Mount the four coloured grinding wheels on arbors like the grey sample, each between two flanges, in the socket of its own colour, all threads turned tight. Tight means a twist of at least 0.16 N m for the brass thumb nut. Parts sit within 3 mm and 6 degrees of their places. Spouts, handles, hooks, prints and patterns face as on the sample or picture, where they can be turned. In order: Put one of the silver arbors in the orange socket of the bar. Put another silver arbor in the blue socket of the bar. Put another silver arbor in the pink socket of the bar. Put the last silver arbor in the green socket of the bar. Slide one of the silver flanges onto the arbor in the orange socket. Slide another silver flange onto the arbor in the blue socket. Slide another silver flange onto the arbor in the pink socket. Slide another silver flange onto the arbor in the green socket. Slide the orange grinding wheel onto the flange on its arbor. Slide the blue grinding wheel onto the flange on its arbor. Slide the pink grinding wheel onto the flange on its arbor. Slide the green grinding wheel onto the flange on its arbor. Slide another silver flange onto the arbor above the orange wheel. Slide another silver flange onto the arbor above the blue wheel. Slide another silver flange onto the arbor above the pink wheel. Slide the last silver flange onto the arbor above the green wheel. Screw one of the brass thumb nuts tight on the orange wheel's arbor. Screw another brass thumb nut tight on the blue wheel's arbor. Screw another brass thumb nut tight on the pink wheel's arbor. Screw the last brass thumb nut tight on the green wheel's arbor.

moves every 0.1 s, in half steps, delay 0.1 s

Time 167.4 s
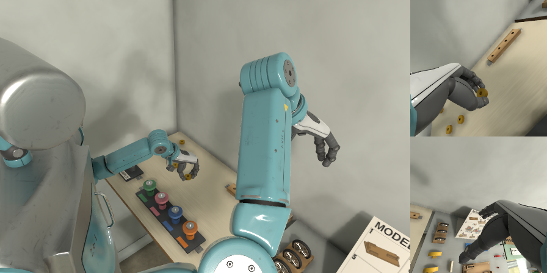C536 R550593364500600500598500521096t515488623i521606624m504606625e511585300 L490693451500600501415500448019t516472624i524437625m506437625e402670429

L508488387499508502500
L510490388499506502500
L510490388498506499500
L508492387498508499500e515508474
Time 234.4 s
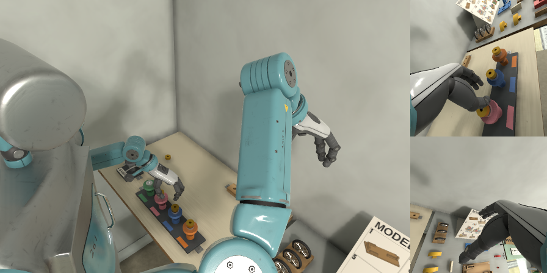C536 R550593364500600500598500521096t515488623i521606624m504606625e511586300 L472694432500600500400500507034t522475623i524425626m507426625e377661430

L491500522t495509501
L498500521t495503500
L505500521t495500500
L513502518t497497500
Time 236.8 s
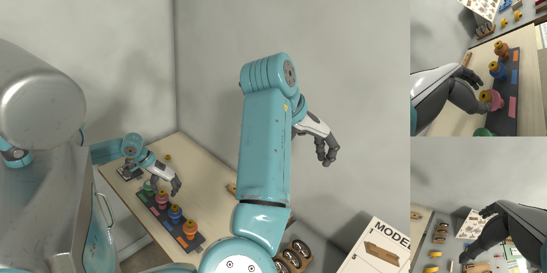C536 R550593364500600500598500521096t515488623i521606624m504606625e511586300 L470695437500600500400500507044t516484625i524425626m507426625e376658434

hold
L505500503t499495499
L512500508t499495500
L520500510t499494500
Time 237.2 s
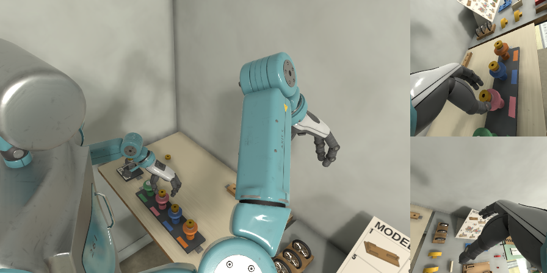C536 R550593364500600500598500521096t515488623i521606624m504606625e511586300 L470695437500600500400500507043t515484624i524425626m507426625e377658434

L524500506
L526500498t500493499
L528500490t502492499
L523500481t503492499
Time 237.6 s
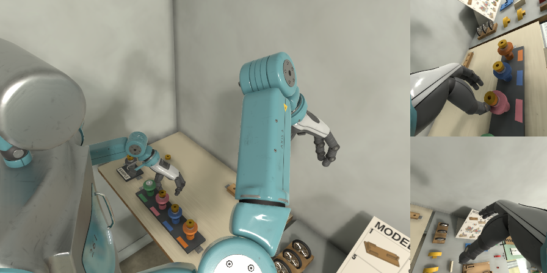C536 R550593364500600500598500521096t515488623i521606624m504606625e511586300 L475695438500600500400500508042t511483624i524425626m507426625e382660436

L515500472t505493500
L502500470t506495500
L488502471t507499500e490506477
L478502477t507503501
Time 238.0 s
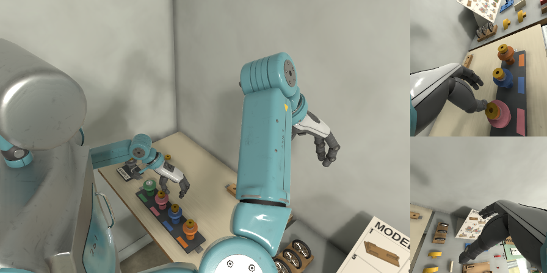C536 R550593364500600500598500521096t515488623i521606624m504606625e511586300 L477695434500600500400500508032t512473623i524425626m507426625e383662434

L472504485t506506501
L471504496t504509502
L472504506t501511502
L479502514t498511501
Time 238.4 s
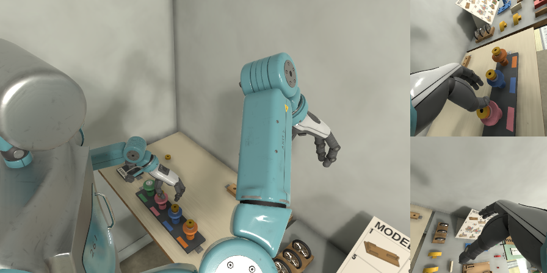C536 R550593364500600500598500521096t515488623i521606624m504606625e511586300 L472695431500600500400500507033t521474624i524425626m507426625e378660432

L485502521t496510501
L492502525t495508500
L499502524t494505500
L510502521t494501499
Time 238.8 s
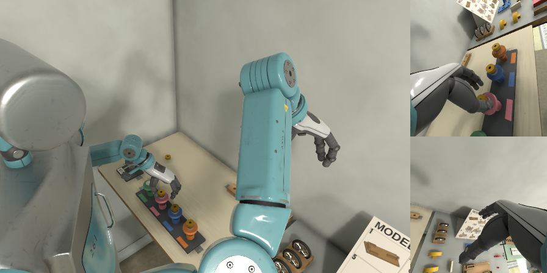C536 R550593364500600500598500521096t515488623i521606624m504606625e511586300 L470695435500600500400500507045t518485625i524425626m507426625e376658433

L516500517t497497500
L515500510t499496500
Lt500495500
Lt500493500
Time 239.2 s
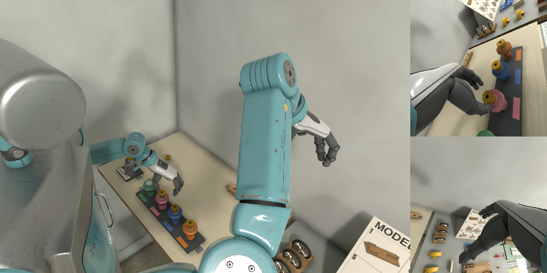C536 R550593364500600500598500521096t515488623i521606624m504606625e511586300 L472695438500600500400500507046t514487625i524425626m507426625e378659436

Lt501492499
Lt501492499
Lt502492499
L503500499t502492499
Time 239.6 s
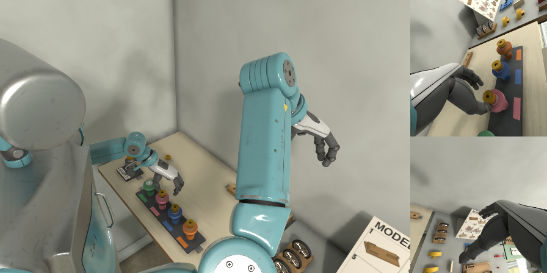C536 R550593364500600500598500521096t515488623i521606624m504606625e511586300 L472695438500600500400500507043t514484624i524425626m507426625e378659436

L508500497
L511498497t502492500
L513498496
L514500494500500500500t504492500
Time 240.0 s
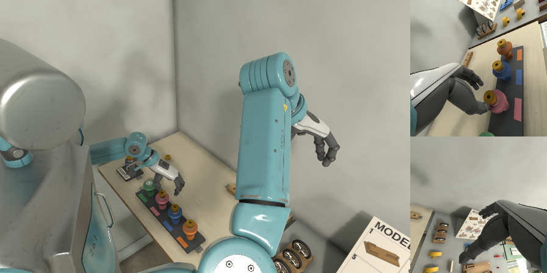C536 R550593364500600500598500521096t515488623i521606624m504606625e511586300 L473695438500600500400500508042t513482624i524425626m507426625e380659436

L514500491
L513500488t506494499
L511500488
L509500487t507496499
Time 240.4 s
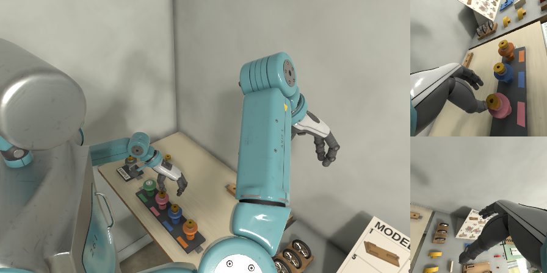C536 R550593364500600500598500521096t515488623i521606624m504606625e511586300 L476695438500600501400500508037t512478624i524425626m507426625e382660437

L506500485t507499500
L502500483t507501500
L499502484t506504501
L497502485t505506501
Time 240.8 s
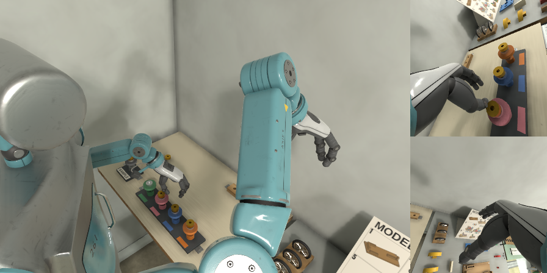C536 R550593364500600500598500521096t515488623i521606624m504606625e511586300 L477695435500600500400500508033t516473623i524425626m507426625e384661436

L494502486t504508501
L488502487t503508501
L488504489t502509501
L487504491t500510502
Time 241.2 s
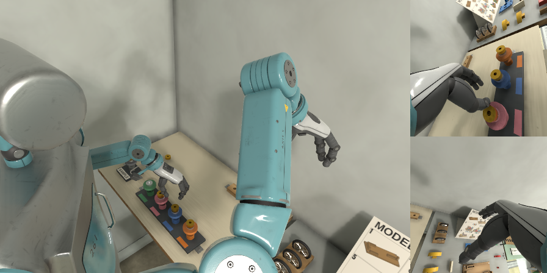C536 R550593364500600500598500521096t515488623i521606624m504606625e511586300 L477695433500600500400500508034t519475623i524425626m507426625e382662434

L486504493t499511502
L484504496t497512501
L482504500t496511501
L484502501t495510500
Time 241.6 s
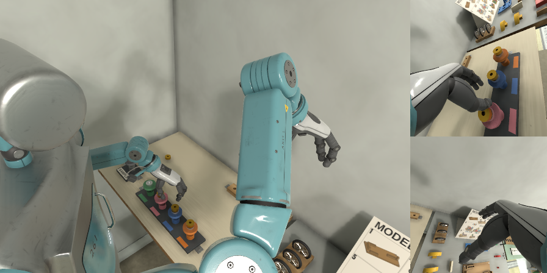C536 R550593364500600500598500521096t515488623i521606624m504606625e511586300 L474695431500600500400500508040t520480625i524425626m507426625e380661433

L485502503t494508500
L486502506t493505499
L487500507t493502499
L489500508t494500499
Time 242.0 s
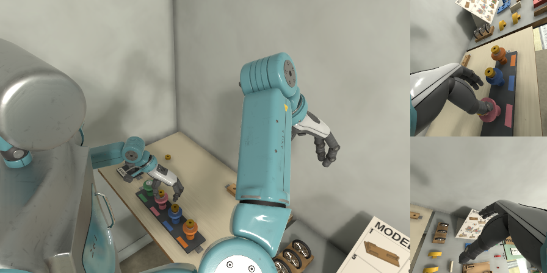C536 R550593364500600500598500521096t515488623i521606624m504606625e511586300 L472695432500600500400500507047t517487625i524425626m507426625e377659433

L493500510t496497500
L495500511t498496500
L496500512t499495500
L498502513t500495500
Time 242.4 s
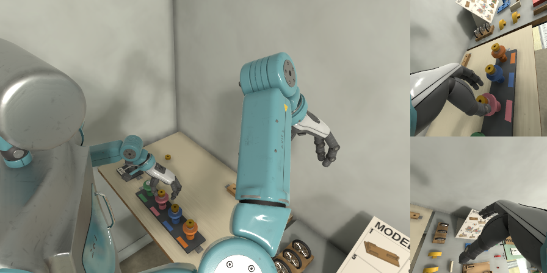C536 R550593364500600500598500521096t515488623i521606624m504606625e511586300 L470695434500600500400500507046t513486624i524425626m507426625e376658434

L502502514t500494500
L504500513
L507500513t499494500
L509500509t499494499
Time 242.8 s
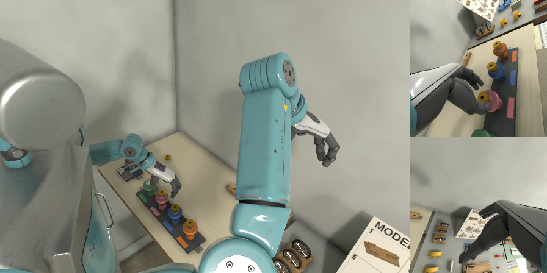C536 R550593364500600500598500521096t515488623i521606624m504606625e511586300 L470695436500600500400500507044t514484625i524425626m507426625e376658435

L512500508t499493499
L512500506
L513500505t500492499
L515500501t501491499
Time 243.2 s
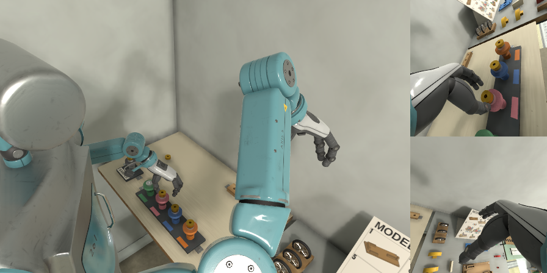C536 R550593364500600500598500521096t515488623i521606624m504606625e511586300 L472695438500600500400500507043t513484625i524425626m507426625e378658436

L514500498t502491499
L515500497t503491499
L514500494t504492499
L512500490t505493499
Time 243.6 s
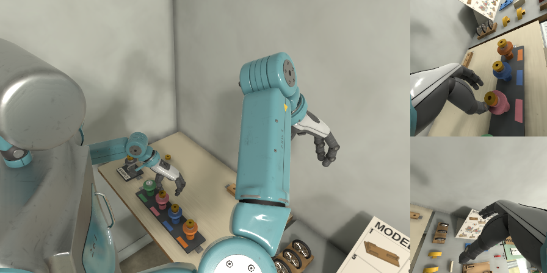C536 R550593364500600500598500521096t515488623i521606624m504606625e511586300 L474696438500600500400500508040t511480624i524425626m507426625e381659437

L513498488t506495500
L511498488
L507500486t507498500
L504502484t506500500e505510487
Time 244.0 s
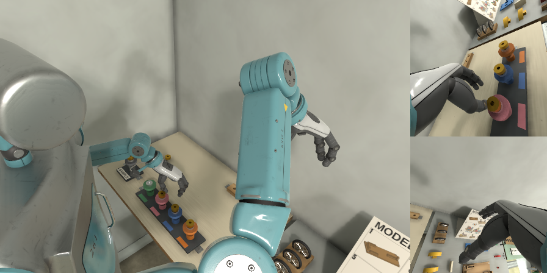C536 R550593364500600500598500521096t515488623i521606624m504606625e511586300 L477695437500600501400500508035t513475624i524425626m507426625e383660437

L502502483t507503501
L500500482t506505501
L497502483t506507501
L491502486t504508501
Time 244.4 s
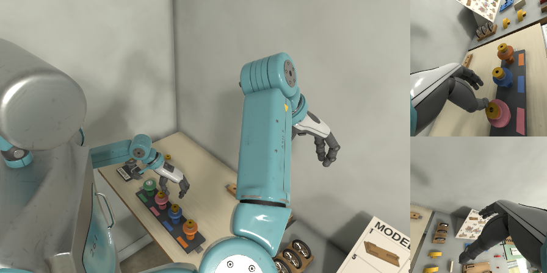C536 R550593364500600500598500521096t515488623i521606624m504606625e511586300 L478695434500600500400500508033t517474624i524425626m507426625e383662435

L488504489t503509501
L486504488t502510501
L486504488t502512502
L482504491t502514502
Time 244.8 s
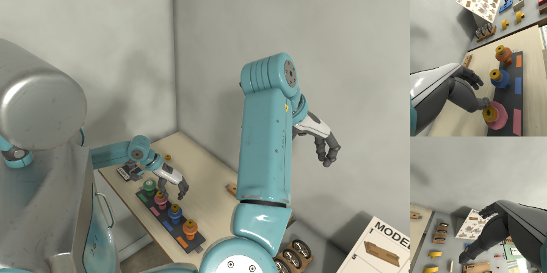C536 R550593364500600500598500521096t515488623i521606624m504606625e511586300 L476695433500600501400500508033t517473623i524425626m507426625e382661434

L481506493t502516502
L479506494t502519502
L500500500500500500500t503522502
Lt503525502
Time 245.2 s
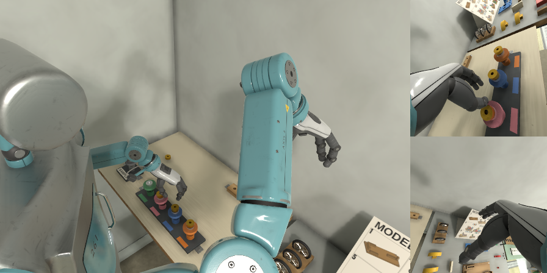C536 R551593364500600500598500521096t515488623i521606624m504606625e511586300 L475695432501600501400501508030t516470623i524425626m507426625e381661434

Lt502525501
Lt501522500
Lt500522499
Lt500522499
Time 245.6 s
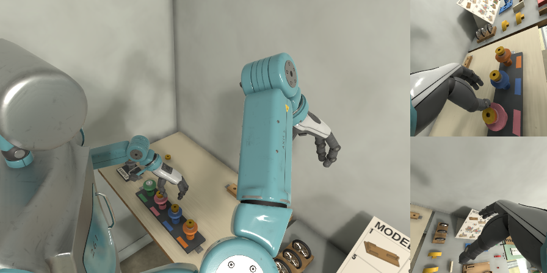C536 R551593364500600500598500521096t515488623i521606624m504606625e511586300 L477694433501600501400501508037t517478625i524425626m507426625e382661434

L493504496t500523499
L505504491t500523500
L506506483t500523500
L483506471
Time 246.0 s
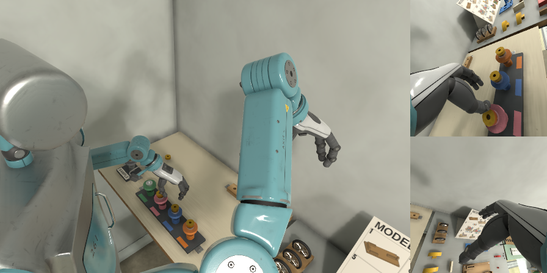C536 R550593364500600500598500521096t515488623i521606624m504606625e511586300 L478694432501600501400501508044t515485624i524425626m507426625e384662434

L456504468498500504500t502515499
L441500488t499504500
L444500512t499486501
L464502531t499482501
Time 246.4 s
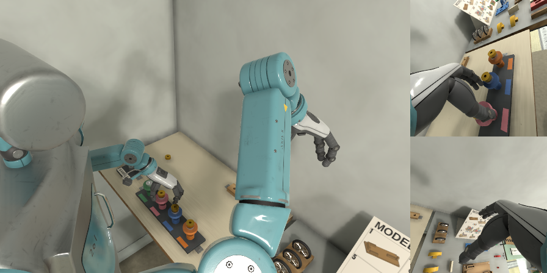C536 R550593364500600500598500521096t515488623i521606624m504606625e511586300 L469695428500600500400500508058t516499624i524425626m507426625e373658431

L483502538t500485500
L492502529499500502500
L495500518
hold
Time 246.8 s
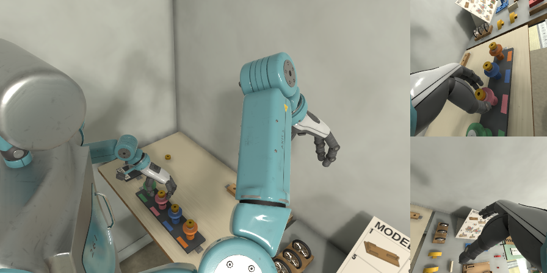C536 R550593364500600500598500521096t515488623i521606624m504606625e511586300 L466695434499600500400499508041t516482625i524425626m507426625e371655434

hold
hold
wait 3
L501502498
hold
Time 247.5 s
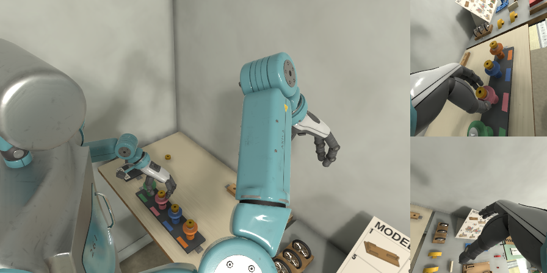C536 R550593364500600500598500521096t515488623i521606624m504606625e511586300 L466695435499600500400499508041t516482625i524425626m507426625e371655434

L500500500
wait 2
L502500501t500497500i500506500m500504500
Lt500496500i500507500m500505500
L502500501t499496500i500507500m500505500
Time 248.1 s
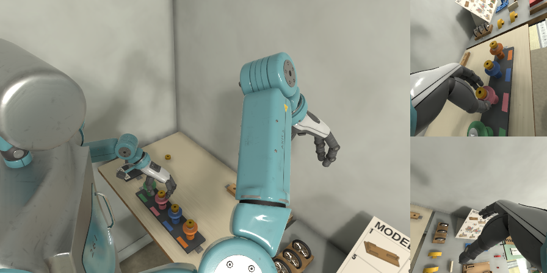C536 R550593364500600500598500521096t515488623i521606624m504606625e511586300 L466695435499600500400499508035t516480625i524430626m507429625e371655434

Lt499495500i500507500m500505500
Lt500495500i500507500m500505500
Lt500495500i500508499m500505500
Lt500495500i500503499m500505500
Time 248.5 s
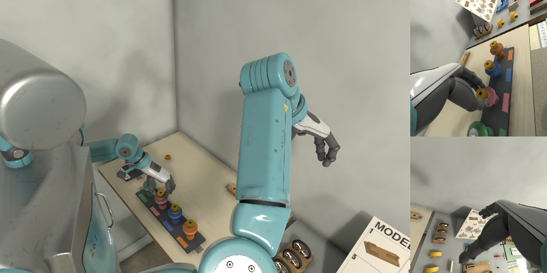C536 R550593364500600500598500521096t515488623i521606624m504606625e511586300 L466695435499600500400499508023t515474625i524437626m507434626e371655435

Lt500494500m500500499
Lt501493498i499505498m500503498
L500504500500502500500t502483495i498511497m499508497
L500506500500516500500t502479493i497514496m499512496
L500508500500532500500
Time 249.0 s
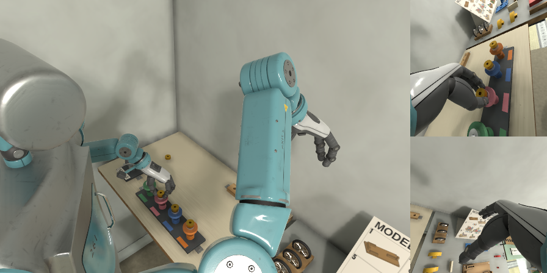C536 R550593364500600500598500521096t515488623i521606624m504606625e511586300 L466695435499600500401499512019t515471624i524439625m506436625e372654436

L499508502500552500500t502477491i497514495m500511495e513464567
L497506501499568502500t502474490i497515495m500512495e525454583
L497506501499574502500t501471488i497517493m500513494
L499506502500570500500t499472489
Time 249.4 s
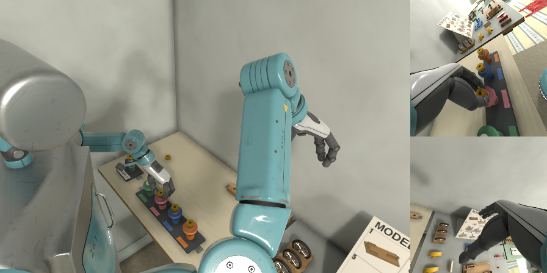C536 R550593364500600500598500521096t515488623i521606624m504606625e511586300 L466696435499600500415499553017t519469624i524439626m506437624e376645452

L497506501500560500500t497473489
L497504501499550502500
L497504501499538502500
L497504501500528500500t495474490
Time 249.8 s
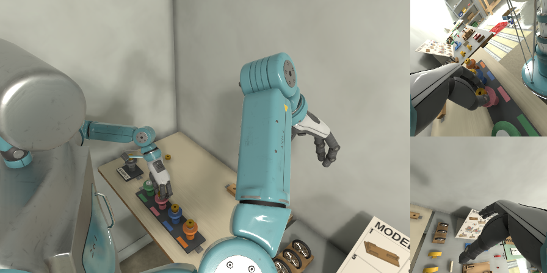C536 R550593364500600500598500521096t515488623i521606624m504606625e511586300 L466696435499600500439499579016t521469623i524439625m506437624e384640461

L497504501500516500500
Lt493474489m500512495
hold
hold
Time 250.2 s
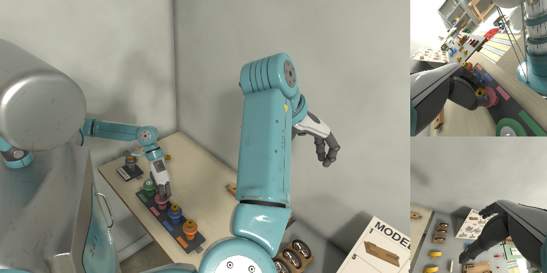C536 R550593364500600500598500521096t515488623i521606624m504606625e511586300 L466696435500600500444500583016t520469623i524439625m506437624e385640462

Lt492474490
hold
L500500500500500500500
hold
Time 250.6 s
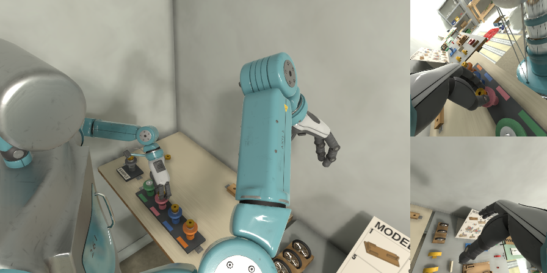C536 R550593364500600500598500521096t515488623i521606624m504606625e511586300 L466696435499600500444499583016t519469624i524439625m506437624e385640462

Lt492474489i498516494
hold
L500500500500500500500
hold
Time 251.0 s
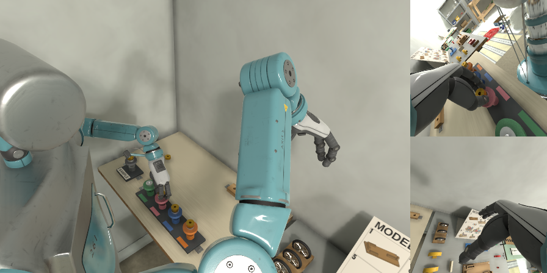C536 R550593364500600500598500521096t515488623i521606624m504606625e511586300 L466696435499600500443499582016t518469624i525440625m506437625e385640461

hold
Lt492474489i497514495
L502500501500498500500t497480493i497510496m500510496
L502504501500478500500t498493498i499503499m500504499
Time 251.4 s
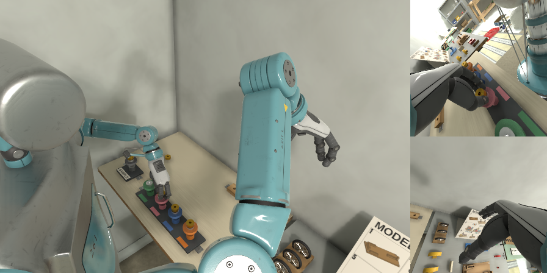C536 R550593364500600500598500521096t515488623i521606624m504606625e511586300 L466696435499600500442499582016t517470624i525440625m506436625e385640461

L501506503500452500500t501500500i500499500m500499500
L499506502500438500500t500501500i500499500
L502504501500438500500t500501500i500498500m500499500
L509500496500458500500t500502500i500498500m500499500
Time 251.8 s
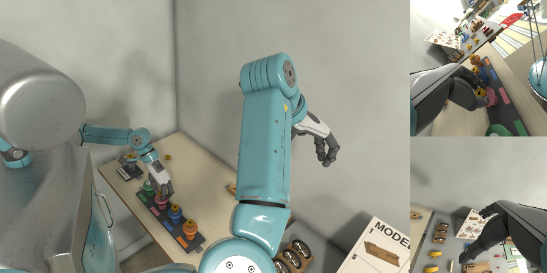C536 R550593364500600500598500521096t515488623i521606624m504606625e511586300 L466696435499600500416499554020t517472624i525438625m506434625e377643454

L517494493t500505500i500493500m500495500
L515494492t499509500i500489500m500491500
L506496496t498509500i499491500m500494500
L494496504t497506500
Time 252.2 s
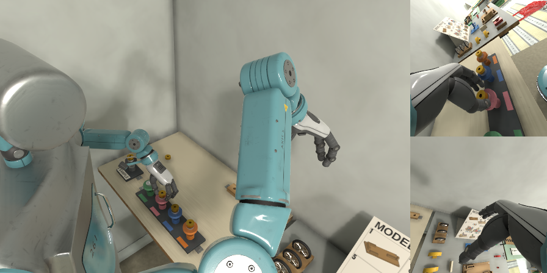C536 R550593364500600500598500521096t515488623i521606624m504606625e511586300 L469695434499600500412499548038t517481624i525428625m506427625e378646452

L485492508t498502500m501500500
L488480510t499498500
L494466515500498500500t500497500
L499468538500494500500t500497500e495490506
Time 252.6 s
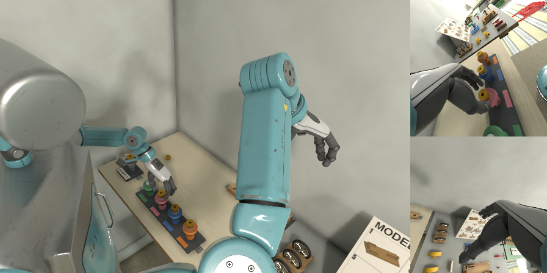C536 R550593364500600500598500521096t515488623i521606624m504606625e511586300 L466691436500600500412500548039t515481624i524427625m507427625e376643453

L497480563500490500500
L496494586500486500500
L495504597499484502500
L495514601499482502500
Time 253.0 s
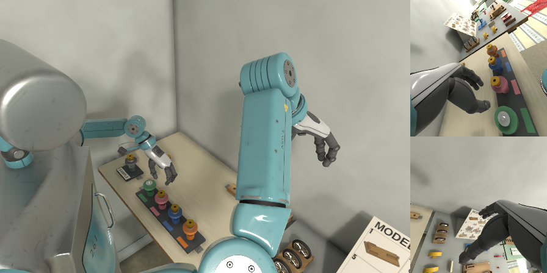C536 R550593364500600500598500521096t515488623i521606624m504606625e511586300 L466689452499600499408500539038t515480624i524427625m507427625e375641455

L497518602502482501500
L497520602503484499500
L497522602503484499500
L495526601500484500500
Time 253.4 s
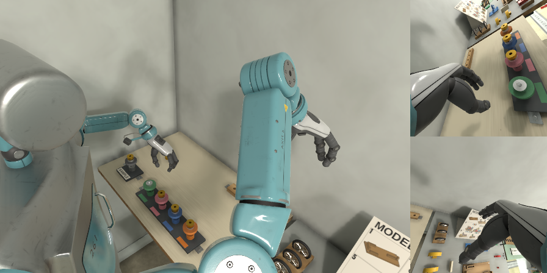C536 R550593364500600500598500521096t515488623i521606624m504606625e511586300 L465693473500600500404500528038t515480624i524427625m507427625e377640457

L495528598500484500500
L495530597502484501500
L497532597502484501500
L497536593502484501500
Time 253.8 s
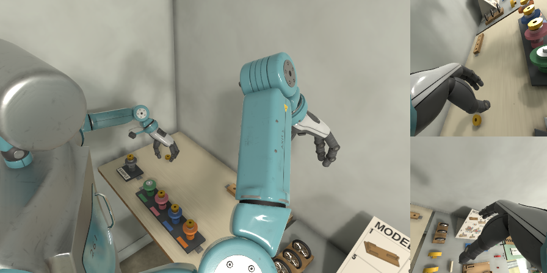C536 R550593364500600500598500521096t515488623i521606624m504606625e511586300 L464699494499600499401499517038t515480624i524427625m507427625e385641460

L497536584502486501500
L497534563502488501500
L497530541
L498518521502496501500
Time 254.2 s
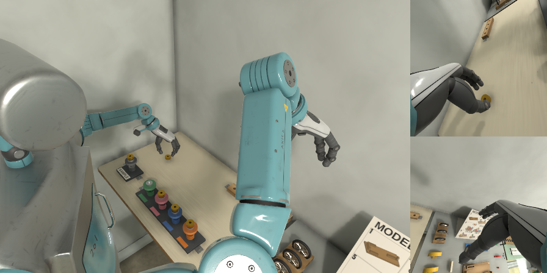C536 R550593364500600500598500521096t515488623i521606624m504606625e511586300 L464706508499600499400499509038t515480624i524427625m507427625e393642463

hold
hold
hold
L500512500
